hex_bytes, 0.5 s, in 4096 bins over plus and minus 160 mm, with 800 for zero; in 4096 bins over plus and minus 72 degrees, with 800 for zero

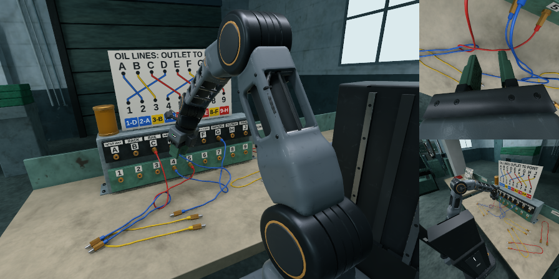R -127 269 716, -35 90 25, 58 0 82, 31. Base. Camera 452, -2 30 95, 100 5 0

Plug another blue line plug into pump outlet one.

3EB5549EA9F67FA3F4AC6800800800
